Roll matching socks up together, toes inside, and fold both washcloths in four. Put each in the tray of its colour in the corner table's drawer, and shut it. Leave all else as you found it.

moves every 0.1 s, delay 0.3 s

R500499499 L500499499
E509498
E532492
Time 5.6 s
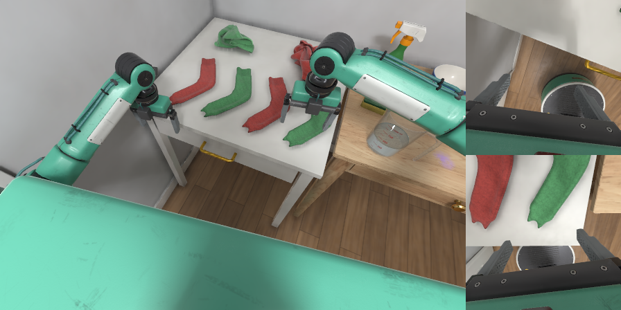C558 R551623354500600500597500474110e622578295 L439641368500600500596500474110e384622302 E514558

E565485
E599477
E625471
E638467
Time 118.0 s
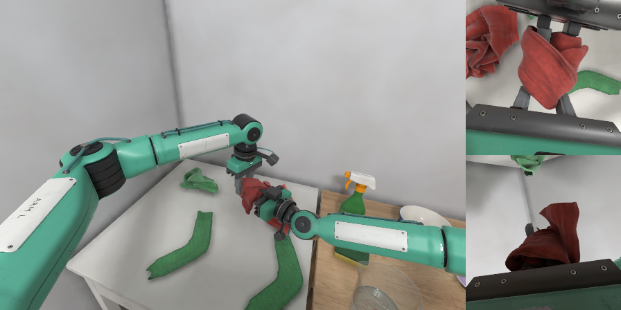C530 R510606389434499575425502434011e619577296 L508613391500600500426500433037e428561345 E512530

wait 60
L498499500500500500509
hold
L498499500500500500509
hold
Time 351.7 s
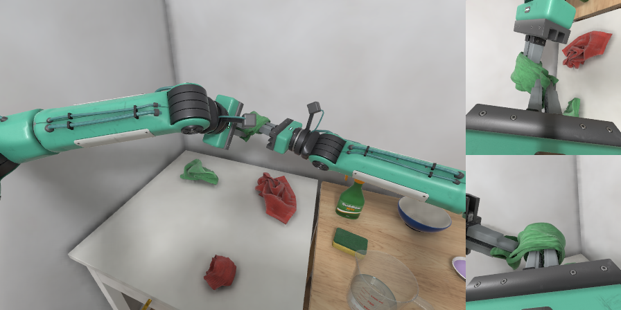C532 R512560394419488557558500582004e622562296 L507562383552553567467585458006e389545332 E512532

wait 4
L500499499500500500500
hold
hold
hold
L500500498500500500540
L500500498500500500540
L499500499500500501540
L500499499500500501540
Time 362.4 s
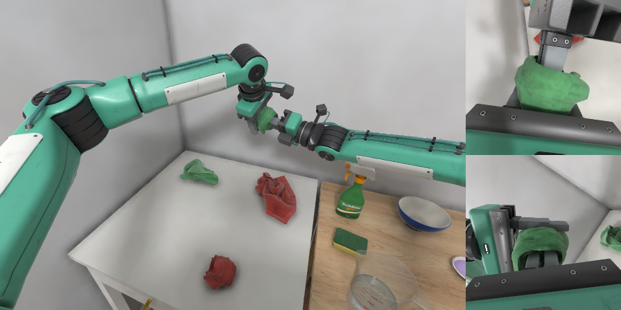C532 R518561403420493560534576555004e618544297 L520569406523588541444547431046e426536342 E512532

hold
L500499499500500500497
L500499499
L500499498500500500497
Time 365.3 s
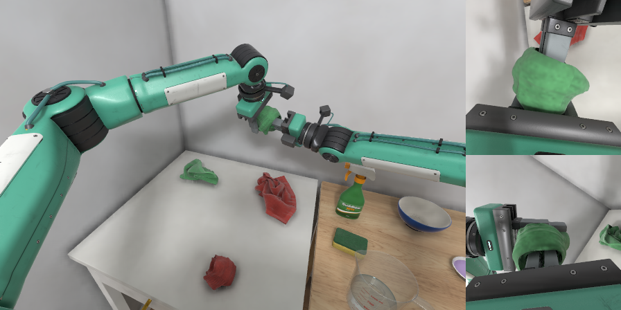C532 R520561401420493560534577555004e620544295 L520569406523588541444547431039e426536342 E512532

R503499496
R503499496 L500498498500500500497
L500498498500500500509
L500499499500500500497
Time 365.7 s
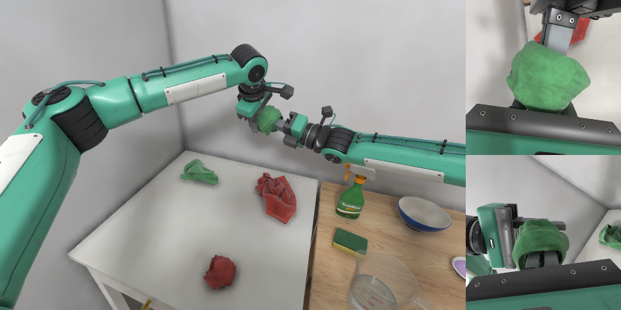C532 R522561400420493560534577555004e621544294 L520569406523588541444547431038e426536342 E512532

hold
L500499499500500499497
hold
L499499498500500500497
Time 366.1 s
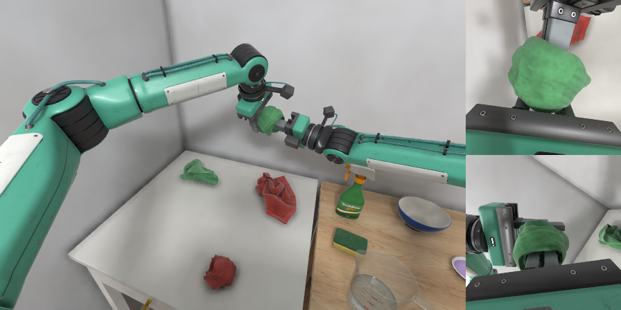C532 R522561400420493560534576555004e622544294 L520569406523588541444546431032e426536342 E512532

hold
L500499499501500500497
L500499499
L500499498500500500500
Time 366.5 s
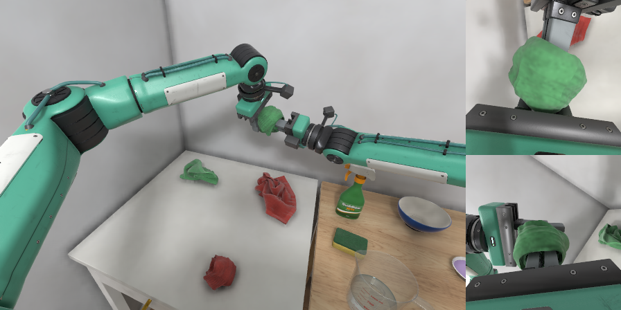C532 R522561400420493560534576555004e622544294 L520569406523588541444547431027e426536342 E512532

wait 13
L499499499
hold
hold
hold
hold
hold
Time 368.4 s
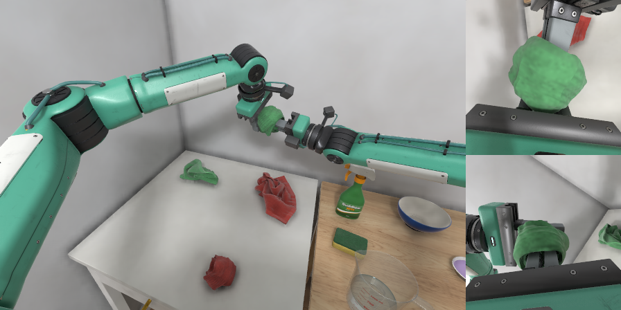C532 R522561400420493560534576555004e622544294 L520569406523588541444547431025e426536342 E512532

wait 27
L500499498500500500495
hold
L500499498500500500495
hold
L500499498500500500495
hold
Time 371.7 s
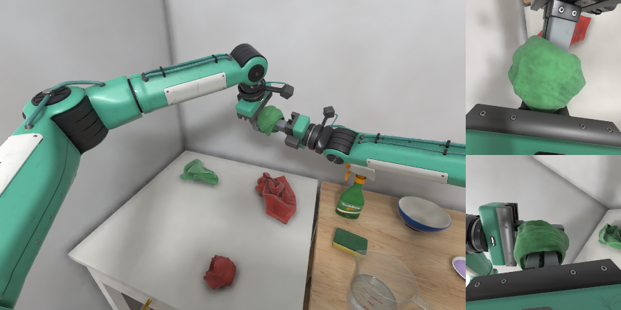C532 R522561400420493560534576555004e622544294 L520569406523588541444547431017e426536342 E512532

L500499498501500500496
hold
L500500498500500500497
hold
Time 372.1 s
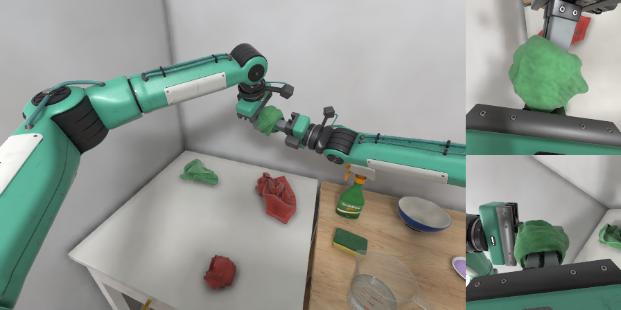C532 R522561399420493559534576555004e622544294 L520569406523588541445547431010e426536342 E512532

hold
hold
L500499498500501500497
R499498500500501501510
R499498500500501501505
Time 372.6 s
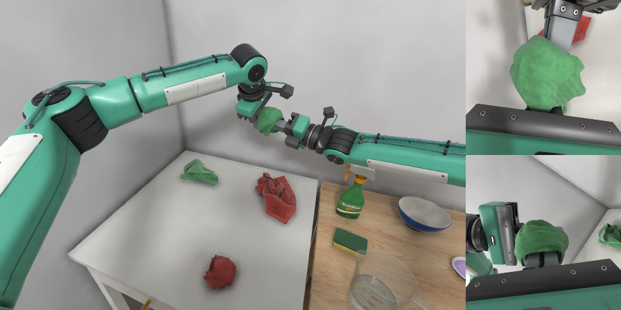C532 R522561399420493559534576555004e622544294 L520569406523588541445547431008e426536342 E512532

hold
hold
L500500498501500500505
hold
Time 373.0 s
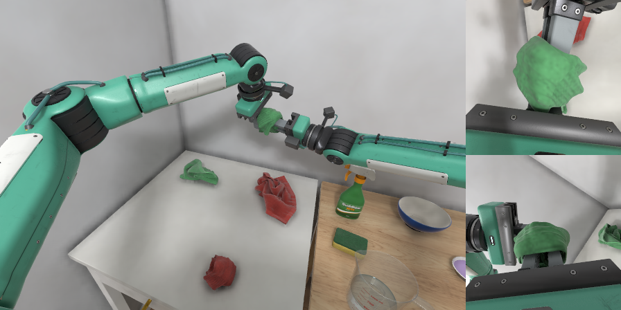C532 R523561400420493560534577554009e622545294 L520569406523588541444547431006e426536342 E512532

R499498499 L500500498500500500500
R500498499
R501498498
R502498497
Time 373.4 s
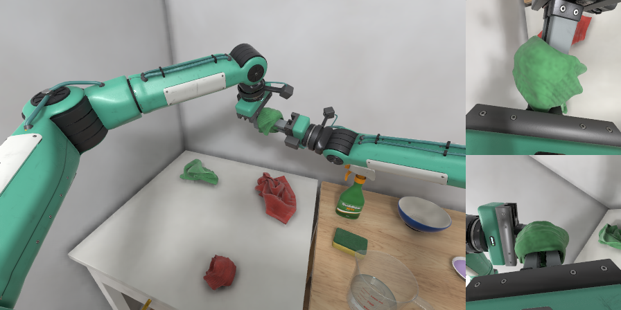C532 R522561399420493560534577554009e622545294 L520569406523588541444547432006e426536342 E512532

R502498497
R502499497
R503499497
R503499497
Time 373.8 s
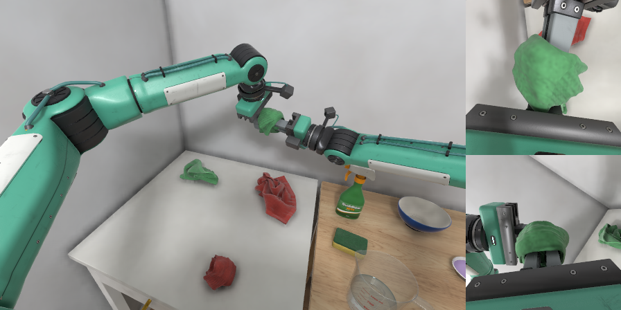C532 R523561399420493560534577554009e622545293 L520569406523588541444547431006e426536342 E512532

R503499497
R503499496
R503499496
hold
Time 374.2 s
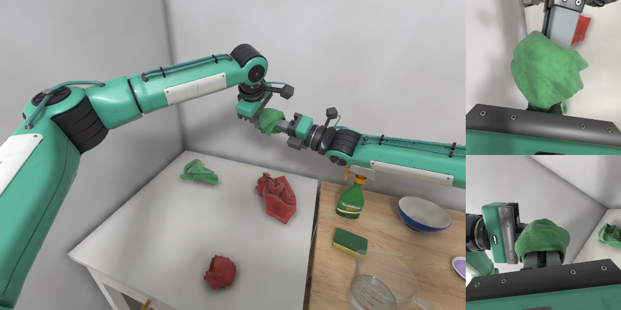C532 R524561398420493560534577554009e623545293 L521569406523588541444547431006e426536342 E512532

hold
hold
R500500499506501496500
R500499499511501492500e498502502
R501500498513501490500
